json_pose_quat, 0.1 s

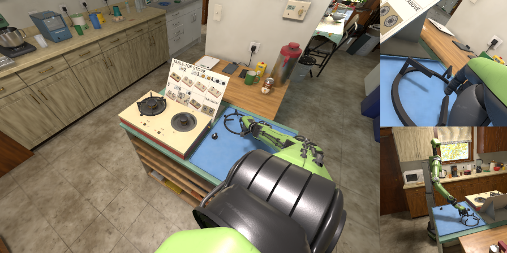R 317 -709 892, 22 -19 -96, 70 -65 29, 50, tips 15 2 124, 14 91 125, 6 43 74, -10 40 66. Base. Head -45 50. Camera 105 -55 1630, 46 -45 -77, -71 -71 0
{"arm": {"position": [0.317, -0.709, 0.892], "rotation": [0.134, 0.906, 0.398, 0.061], "gripper": 0.050, "thumb": [0.015, 0.002, 0.124], "index": [0.014, 0.091, 0.125], "middle": [0.006, 0.043, 0.074], "ring": [-0.010, 0.040, 0.066]}, "base": [0.000, 0.000, 0.000], "head": [-0.783, 0.871]}

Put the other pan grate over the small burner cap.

{"arm": {"rotation": [0.135, 0.906, 0.398, 0.061], "gripper": 0.042, "thumb": [0.015, 0.008, 0.124], "index": [0.014, 0.087, 0.125], "middle": [0.006, 0.043, 0.075], "ring": [-0.010, 0.040, 0.065]}}
